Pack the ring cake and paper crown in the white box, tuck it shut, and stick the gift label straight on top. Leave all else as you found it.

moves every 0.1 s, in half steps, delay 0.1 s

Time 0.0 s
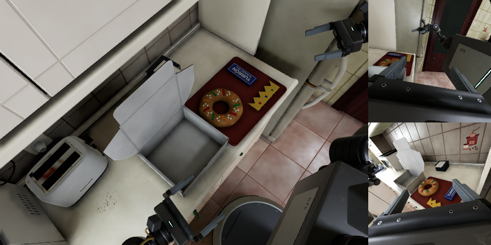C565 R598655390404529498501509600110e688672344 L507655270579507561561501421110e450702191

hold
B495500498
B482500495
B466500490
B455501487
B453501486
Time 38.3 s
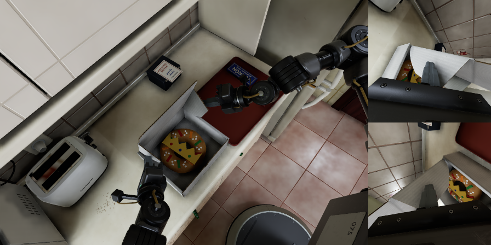C565 R506676347413549509549587496000e621642372 L463675299482550584540426553000e459634180

R532564470500474498500 L536562472500524500500
R527568475500478498500 L531566476500522498500e492544471
R521566480498486500500 L523566479
R516562484 L518562484498506500500
R511548491500500500500e508524501 L511548489
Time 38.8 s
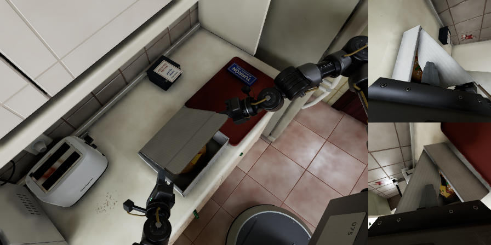C565 R513693340413549495549587504000e629655374 L470692293495551586548426547000e457646173

R505532495 L505530495500500500500
R500506498 L500506500
R496486503 L496484503
R491466507 L491464509
R489458509 L489456511
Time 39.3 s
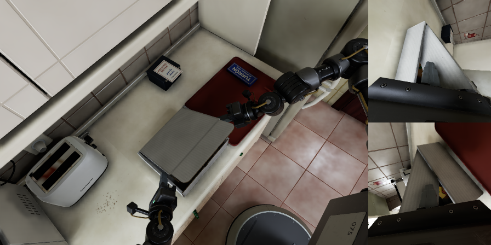C565 R514693340413549496549587504000e629654374 L470692293495551586548426547000e457646173

R489460509 L489460511
R493470511 L487470504
R504482515 L485482494
R512490520 L481490488
R510496513 L489496491
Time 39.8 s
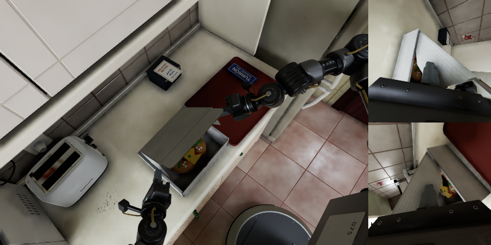C565 R513687344413549495549587504000e631651374 L466685293495551586548426547000e458642172

L495498495
hold
hold
R506504499 L491486491
R514512498 L482468480500498498540
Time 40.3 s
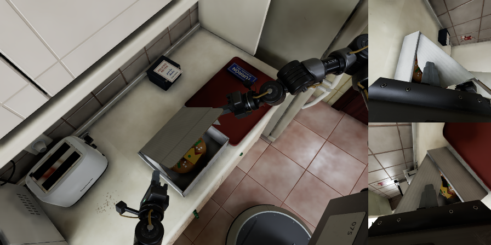C565 R514687345413549496549587504000e632651374 L465684292495551586548426547000e458642170

R521518493 L483444476497492492540e509458477
R526518487 L489426476494486485540e514440486
R530514482 L498410482493482479540e517432492
R531512476 L506406485491478475540e520430502
R528510471 L508402487491476475536e523426507
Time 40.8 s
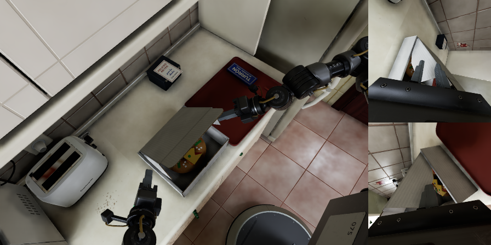C565 R521691341413549496549587504000e637653374 L463665286492556583529422555042e461628167

R528508467 L508404487491474475500e527426511
R524508469 L511412491489476472500e528430520
R520510472 L514420500489476472500e529434528
R504514480 L522436517491476475500
R489514489 L530452534491476475500
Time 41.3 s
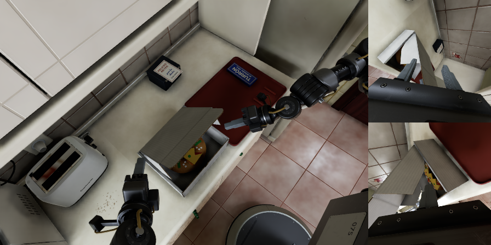C565 R526693334413549496549587504000e638654374 L467642285488565575497424565064e469610173

R478514495 L540472551491476473500
R476514499 L546488564491476473500
R476514501 L553498575489474472500
R478512501 L555500579489474474500
R478514501 L558502582491476475500e548478603
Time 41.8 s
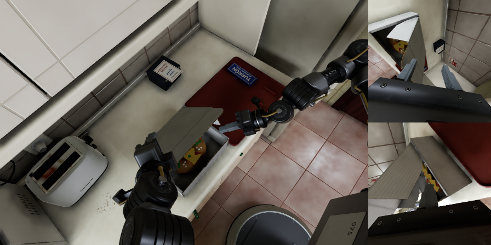C565 R520697333413549496549587504000e632657374 L479639302489574566463435567064e477601197

R478512499e478502499 L557504580493476475500e550484597
R480512500 L555504577493476475500e555490595
R482510500 L552504571493478475500
R488512501 L546508552494484481500
R494510503 L539512529496488487500
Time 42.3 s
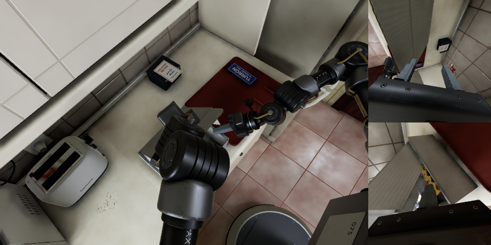C565 R515701333413549496549587504000e627659374 L493640321494580559438450561064e490599220

R496510503 L530516506
R496508501 L524520489500498498500
R496506500 L521522480500498498500
L521522480
L520524482
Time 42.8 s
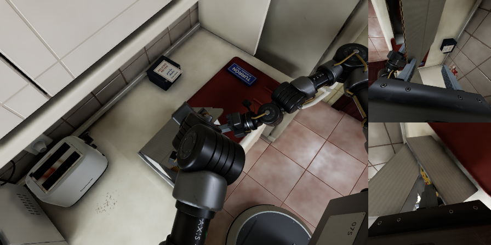C565 R514703334413549496549587504000e627660374 L500645320494581558434453559064e489601221

L518522484
L511512489
hold
hold
L502500500
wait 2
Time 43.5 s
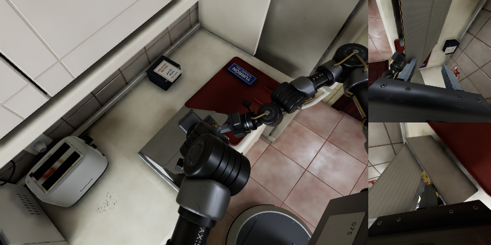C565 R514703334413549495549587504000e627660374 L502648318494581558434453559064e487602220

hold
R502502500 L509512493
R502506500 L518524486
L523534481
L523538481
L518540484
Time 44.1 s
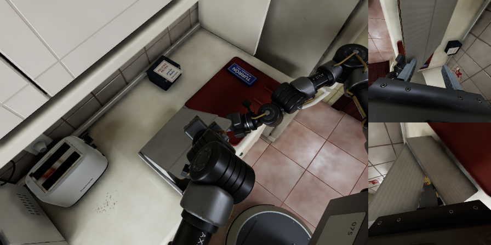C565 R514703334413549496549587504000e627661374 L506655314494581559434453559064e484605219

L514542488e488514499
R500504500 L509550491e488518502
L502558496e485526506
L494560503
R500504500 L487558510
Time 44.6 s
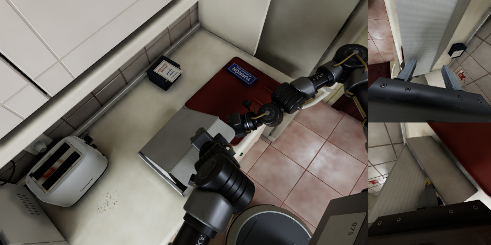C565 R514703334413549496549587504000e627661374 L508667312495581559434453559064e481611219

L480550518
L475544521
L473534523
L475526521500500502492
L480518516
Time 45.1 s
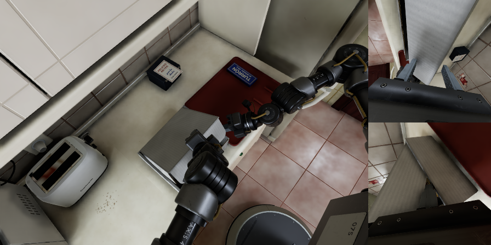C565 R514703334413549496549587504000e627661374 L503676317495581558434454559061e478618222

R502502500 L487514510
R506494499 L491510507
R515482496 L496508503
R533472492 L498510500502500502500
R548466490 L502512496503500504500
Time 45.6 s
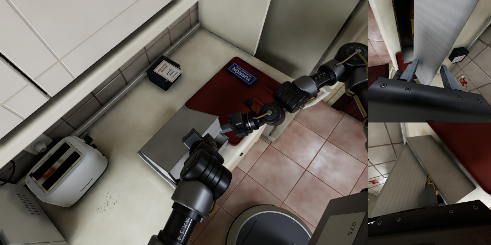C565 R518700333413549496549587504000e629658374 L502678318494580559435452559057e478619223

R561462493 L505520493505500507500
R563460500500500500540 L507528491507500511500
R532476516500502500540 L507536491510500515500
R496492536498506500540 L507540491514500518500
R468500561496512498540 L507544491516500518500
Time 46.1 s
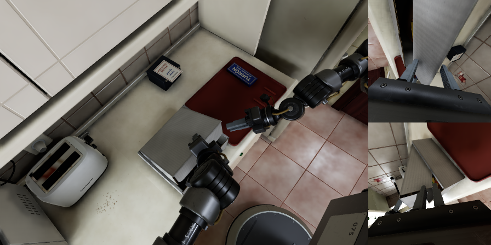C565 R528693336413549497549587502031e640654373 L505685315485574566441440554056e476623223

R458500579495516495526e482488502 L505544493516500518500e499522512
R452498593495520495500e474486501 L505542495516500516500e500522514
R452496597495522495500e468490502 L505534495512500514500
R452498599497522496500e462490501 L504526497509500511500
R451498601497522496500 L504518497507500509514
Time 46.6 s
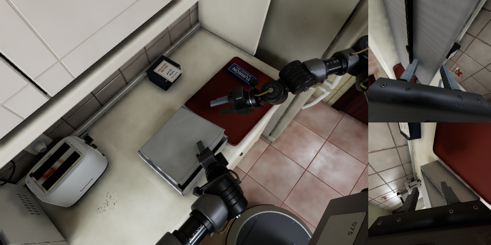C565 R515692360416553510552585489057e633651374 L506694314476562575450426545056e476628227

R451498601494522497500 L511510489
R449494601494522497500 L521502480
R452498599497522496500 L525516477
R450500599497522496500 L521534480
R446510594495522495500e427492491 L511544489
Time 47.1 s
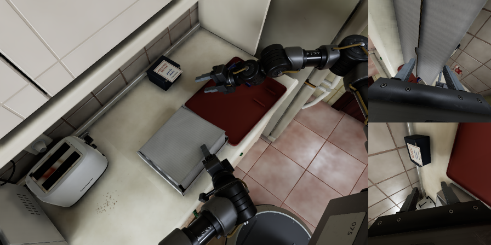C565 R502692386421557523552582475057e619650373 L511698310475560576452424543071e478629230

R443522588495522495500e421496486 L507546495
R443536574497522496500 L504544497
R447546556496520498500 L502542496
R457540539498514498500 L502538496
R471528527498510498500 L502534496
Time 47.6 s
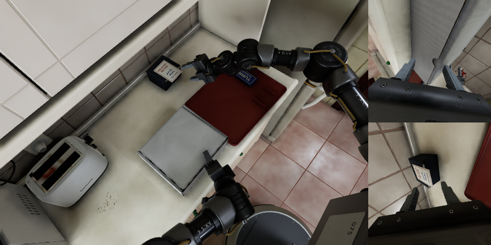C565 R488700404428561533549579463057e600653368 L512709309475560576452424544071e478639233

R484516512 L502520496
L500508498
hold
hold
hold
hold
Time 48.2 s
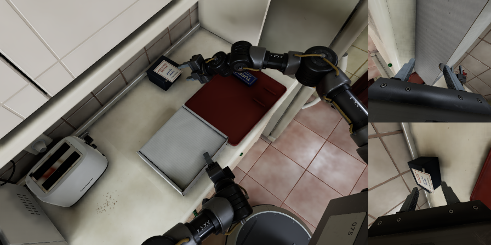C565 R486702405429561534549578461057e596654367 L512711309474559577452424543071e477641233

R498502502
hold
hold
hold
R489504509 L502484498
R478506517 L506462497
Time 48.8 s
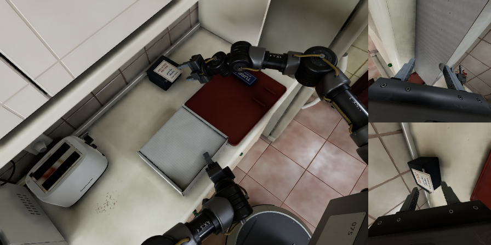C565 R485703406429561534549578461057e595654367 L512710308475560576452424544070e478640233

R471506519 L507434493e517430496
R474500517 L506420487500502500510e509420479
R478496517 L484426468500510500500e472448434
R482494516502500500460 L460444447500518500500
R485496508502500500460 L438462430500524500500
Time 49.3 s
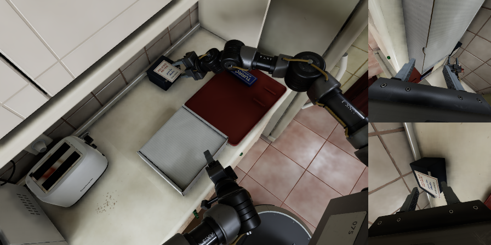C565 R480703412429561534549578461057e585655362 L510693302480560577455424547080e473627220

R490498501500500500460 L427476422500528498500
R498498500 L425480420500528498500
R500500500500500500460 L427480422500528500500
R502500500500500500472 L429480423500528500500e483540331
L431482425500528500500
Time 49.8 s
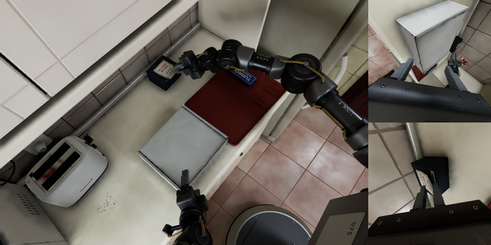C565 R478703412429561534549578462016e584655362 L490687281500561580467425557080e458640173

L434482427500526500500
L440484434500524500500
L454488448500518500500
L468490464500514500500
L484496482
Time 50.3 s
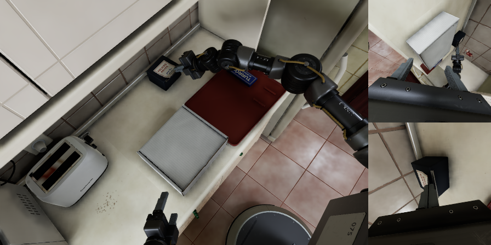C565 R478703411429561534549578462000e584655362 L477683266515560578479424562080e461645149

L495500495500502500500
hold
hold
R502486498 L500500500
R504470497
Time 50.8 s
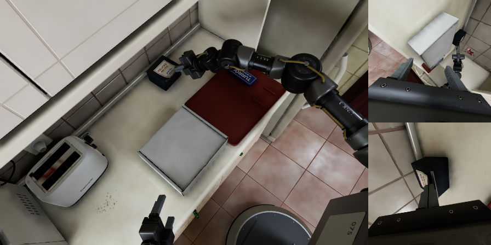C565 R478702411429561534549578462000e584654362 L476683265516560578479424562080e461645148

R509458493
R511454491
R516448488
R518444484
R519442480
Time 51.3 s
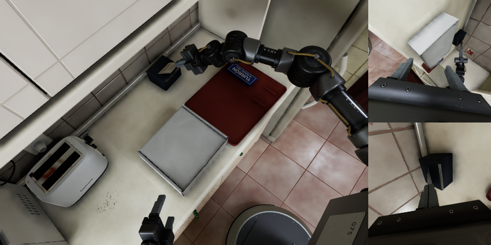C565 R482690409429561534549578462000e590647364 L476683265516560578479425562080e461645148

R514444469500500500500
R508458449e520468504
R501472424500502500500e518474502
R496482405e508480499
R495488393
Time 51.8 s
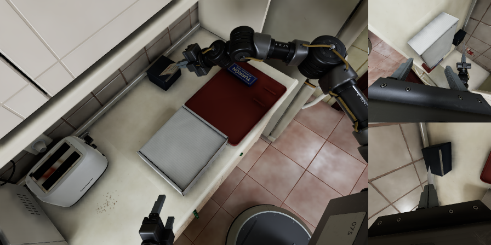C565 R483680393429561536548579461000e595640365 L476684265516560578479425562080e461645148

R498494389
R504498390498502500500
R508502390
R512506389500502498500
R514508389500502498500e464478477
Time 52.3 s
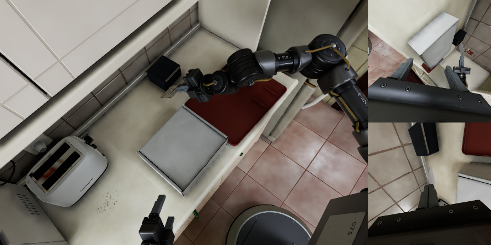C565 R485679364429561536547579461000e590637363 L476683265516560578479425562080e461645148

R514508389
R512506389
R512506391e448448451
R513506395498502500500e448420435
R514506405e453410426
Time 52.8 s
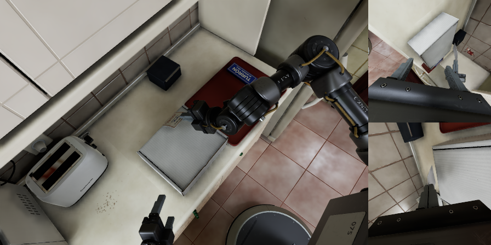C565 R488681335430561537547579460000e579625352 L476684265516560578479425562080e461645148

R511504427500502498500e462430433
R508504451e472452448
R503504476e486474470
R501502494
hold
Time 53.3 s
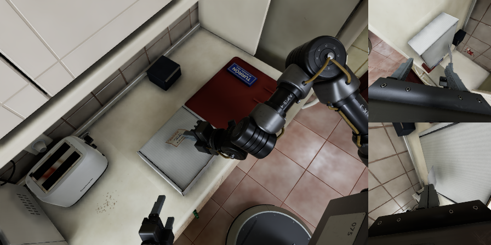C565 R490681324430561538547579460000e573614341 L476684265516560578479425562080e461646148

hold
hold
hold
R502516500
R504532499
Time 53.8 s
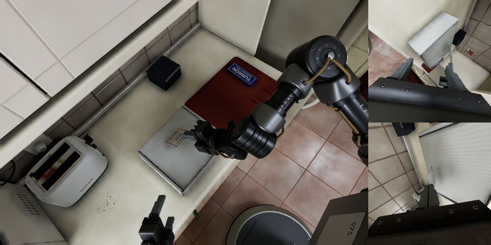C565 R490682323430561538547579460000e573615341 L476683265516560578479424562080e461645148

R509538493
R514538486
R516534484e484498484
R516530486e487486478
R511528489e488494484
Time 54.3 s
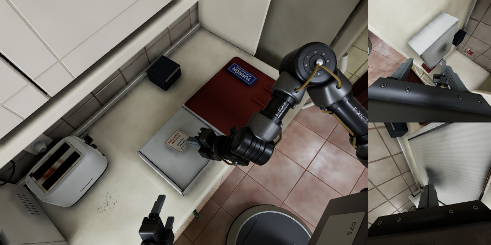C565 R493692320430561538547579460000e569616338 L476683265516560578479424562080e461645148

R509526495e489508493
R506526497
R504526499
R504526497
R504524497500500500516
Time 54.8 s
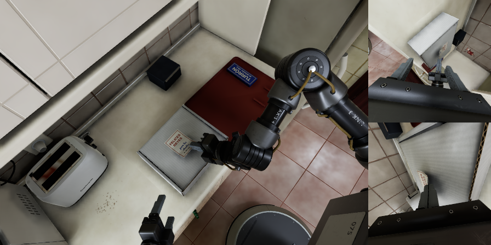C565 R495699319430561538547579460000e566620337 L476683265516560578479425562080e461645148

R500512500
R498500504
R496492503
R498490502
R507492495
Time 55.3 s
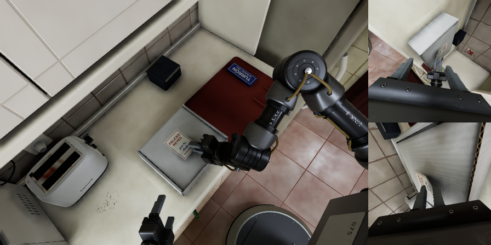C565 R495700320430561538547579460016e566621338 L476683265516560578479425562080e461645148

R516494486
R523496481e492470471
R523494479e491458459
R523496479e491466463
R520496482
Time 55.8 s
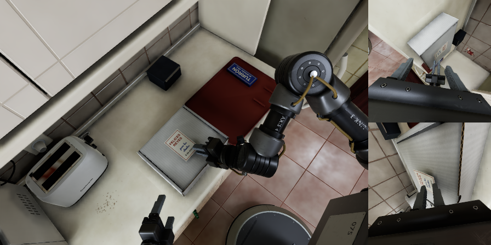C565 R500698315430561538547579460016e564614331 L476683265516560578479424562080e461645148

R511498491
hold
hold
hold
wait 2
R502498500
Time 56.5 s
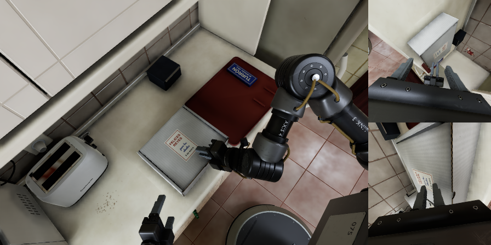C565 R501698314430561538547579460016e563613329 L476683265516560578479424562080e461645148

hold
hold
hold
R483494508500500500520
R466490516
R457494521
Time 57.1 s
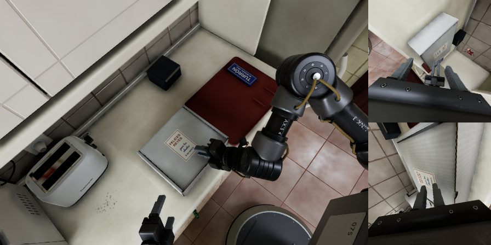C565 R498697315430561538547579460028e564613331 L476683265516560578479424562080e461645148

R459502521
R474514513
R489524505
R498518502
hold
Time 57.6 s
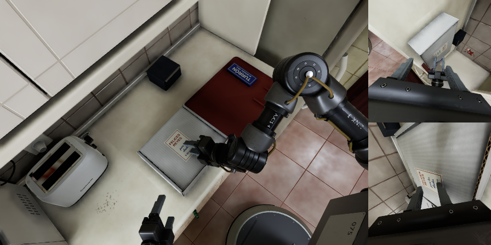C565 R492699318430561538547579460035e564618334 L476683265516560578479424562080e461645148

R498494502
R495482505
R482476518e515486506
R471480527
R468494528
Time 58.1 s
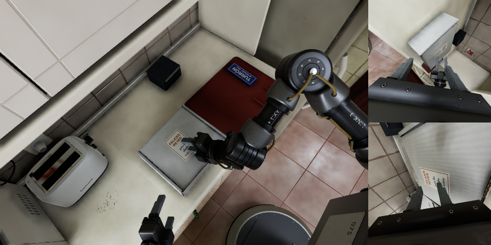C565 R488695322430561538547578460036e566617336 L476683265516560578479424562080e461646148

R475510523
R484522514
R493524507
R500518502
R500506500
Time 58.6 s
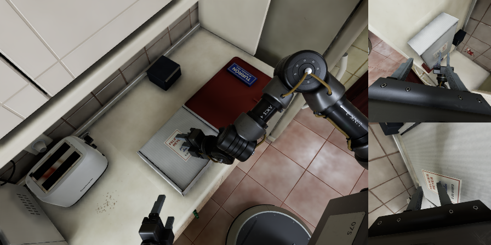C565 R484699325430561538547579460035e566621338 L476683265516560578479424562080e461645148

R500494502
R495480505
R482474518
R471480527e505496505
R469496526
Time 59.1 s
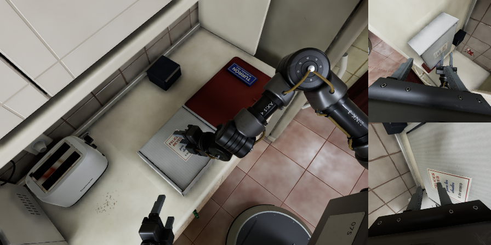C565 R481695328431561538547578460036e567620339 L476683265516560578479424562080e461645148

R473510523
R484524514
R493526507
R500516502
hold
